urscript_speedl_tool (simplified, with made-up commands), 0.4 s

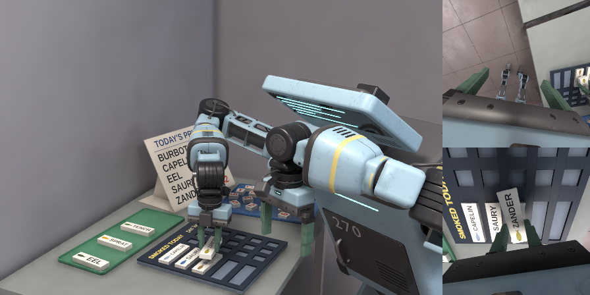R -29 674 1333, -1 100 1, 96 1 -27, 33. L 134 492 1005, 0 100 0, -57 0 82, 110. Base. Camera 741, 0 28 96, 100 0 0

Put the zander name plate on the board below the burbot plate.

right: speedl(in_tool([-0.080, 0.106, 0.033, -0.01, 0.01, 0.47]), a=5)
right: rq_move(192)
left: speedl(in_tool([0.000, 0.000, 0.000, 0.00, 0.00, 0.00]), a=5)
left: rq_move(0)
set_base([0.000, 0.000, 0.000])
